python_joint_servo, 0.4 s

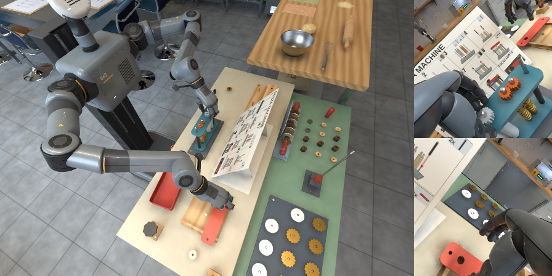R joints 84 63 -94 81 74 -43 48, 744 -279 130, -1 0 -100, 100 0 -1, 70, tips 17 4 123, 27 90 125, 6 90 125, -13 40 67. L joints 74 65 -73 128 53 -69 72, 544 56 179, 1 0 -100, -96 27 -1, 36, tips 17 -20 124, 26 -73 125, 6 -72 125, -13 -40 66. Torso joints 609. Base. Camera 816 -445 857, -27 46 -85, 90 43 -5
right.servo_j([1.471, 1.095, -1.647, 1.409, 1.298, -0.744, 0.836])
right.gripper.move(0.070)
right.move_thumb(0.017, 0.004, 0.123)
right.move_index(0.027, 0.090, 0.125)
right.move_middle(0.006, 0.090, 0.125)
right.move_ring(-0.013, 0.040, 0.067)
left.servo_j([1.289, 1.130, -1.268, 2.234, 0.921, -1.206, 1.249])
left.gripper.move(0.036)
left.move_thumb(0.017, -0.020, 0.124)
left.move_index(0.026, -0.073, 0.125)
left.move_middle(0.006, -0.072, 0.125)
left.move_ring(-0.013, -0.040, 0.066)
torso.move(0.609)
base.move(0.000, 0.000, 0.000)

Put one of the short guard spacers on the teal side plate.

right.move_thumb(0.017, 0.004, 0.124)
right.move_index(0.028, 0.090, 0.125)
left.servo_j([1.293, 1.131, -1.264, 2.234, 0.929, -1.209, 1.246])
left.gripper.move(0.021)
left.move_thumb(0.017, -0.031, 0.122)
left.move_index(0.026, -0.070, 0.124)
left.move_middle(0.006, -0.066, 0.123)
left.move_ring(-0.013, -0.040, 0.063)
